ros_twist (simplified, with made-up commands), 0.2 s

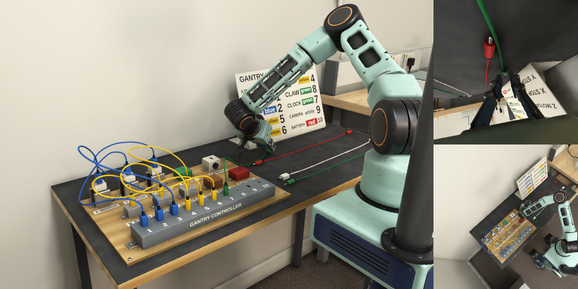R 561 -143 37, 34 -71 -61, 90 44 -1, 21. Base. Camera -309 676 514, 76 -53 -37, -58 -82 -1

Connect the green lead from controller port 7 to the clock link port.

twist: {linear: {x: 0.013, y: -0.021, z: -0.053}, angular: {x: 0.01, y: 0.00, z: 0.01}}
gripper: {position: 0.021}
cmd_vel: {linear: {x: 0.000, y: 0.000}, angular: {z: 0.00}}
